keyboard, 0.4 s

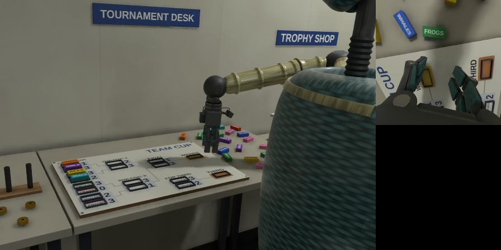R 111 484 1324, -1 100 0, 7 0 -100, 62. Base. Camera 545, 2 29 96, 100 -5 0

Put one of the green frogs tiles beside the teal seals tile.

> d63 f12 w33 q9
